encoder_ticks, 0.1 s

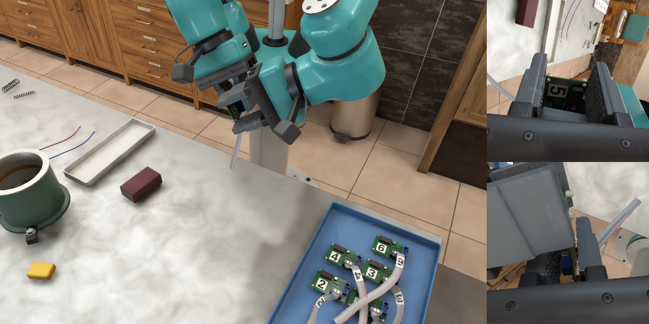R joints -23 37 93 4 32 23, 665 3 1036, 25 46 -85, -2 -87 -48, 19. L joints -12 46 73 48 58 160, 710 -2 1050, 6 -87 -49, -13 -49 86, 39. Camera 1184 95 1395, -72 -13 -68, -16 99 -1
1782,2473,3111,2089,2417,2309,19,1917,2570,2877,2590,2711,3868,39

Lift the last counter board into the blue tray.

1782,2472,3114,2085,2414,2316,34,1917,2568,2879,2588,2708,3871,26
